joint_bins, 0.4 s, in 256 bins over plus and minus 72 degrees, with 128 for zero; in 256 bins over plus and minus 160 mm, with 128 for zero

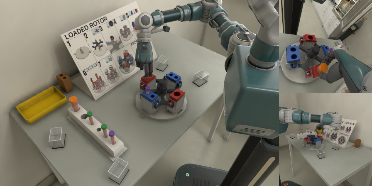R joints 83 74 -86 106 124 -78 -76, 413 -236 921, -1 0 -100, -25 97 1, 28, tips 16 22 124, 24 66 125, 7 65 126, -10 43 56, -22 42 51. Torso joints 637. Base. Camera 263 551 1583, 17 -69 -71, -97 -23 -1

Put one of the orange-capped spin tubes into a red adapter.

131 126 130 127 129 125 132 85 128 124 129 128 131 128 128 131 129 128 128 128 128 128 128 128 128 128 128
